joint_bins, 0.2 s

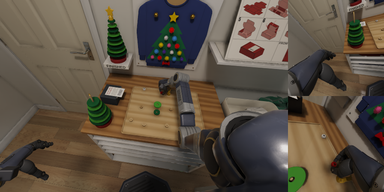R joints 29 32 -7 69 23 -69 -30, 584 -363 22, 0 3 -100, 100 9 0, 8, tips 15 29 125, 15 62 127, 6 43 74, -10 40 66, -22 39 60. L joints -63 -45 89 134 61 -81 14, 332 271 167, 0 -26 -97, -100 0 0, 96, tips 15 12 123, 21 -106 124, 4 -106 125, -13 -107 122, -28 -104 102. Torso joints 619. Base. Head -22 50. Camera 104 -29 656, 60 -24 -77, -37 -93 0

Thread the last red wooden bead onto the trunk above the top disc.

128 128 128 128 128 128 128 0 129 130 127 129 124 126 128 128 126 128 128 126 128 128 126 128 128 128 128 128 128 128 255 128 128 128 128 128 128 128 128 128 128 128 128 128 128 128 128 128 128 128 128 128
